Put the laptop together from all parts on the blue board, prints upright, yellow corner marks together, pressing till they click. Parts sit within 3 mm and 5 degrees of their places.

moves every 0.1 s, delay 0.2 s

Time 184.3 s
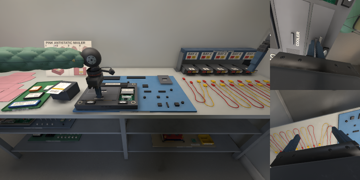C533 R628536347500600500400500499110e688502238 L451585369500600496501496400007e338521316 E500533

L499501499504500500500
hold
L499502499
L499506499e501499502
L499510499e501502503
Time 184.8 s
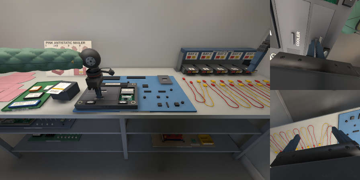C533 R629536347500600500400500499110e688502238 L451586369500600499501499400007e337522315 E500533

L499514499e502507505
L499516499e502508505
L499517499
L499518499
hold
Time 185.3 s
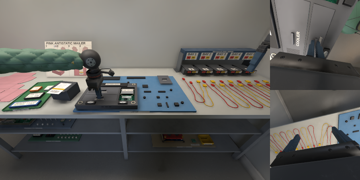C533 R628537348500600500400500499110e688502239 L450586370500600501501501400007e337522316 E500533

L499514499
L499506499
L499503499
L499502499
hold
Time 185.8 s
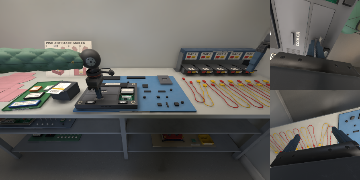C533 R628536348500600499400500499110e688502239 L450586369500600500501500400007e337522315 E500533

hold
hold
L499500499
L499499499500500500510
hold
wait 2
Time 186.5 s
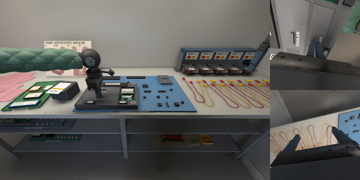C533 R628536348500600500400500499110e688502238 L450586369500600500501500400007e337522315 E500533

L499498499
L499492499
L500486500
L507484503
L516486508e516489516
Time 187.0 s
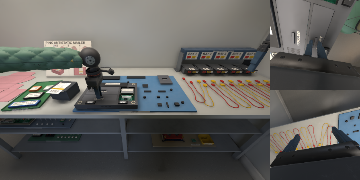C533 R628536347500600500400500499110e688502238 L450584369500600500501500400017e337521314 E500533

L531490518e530486529
L544493527
L550496530
L551496530
L550498529e549495537
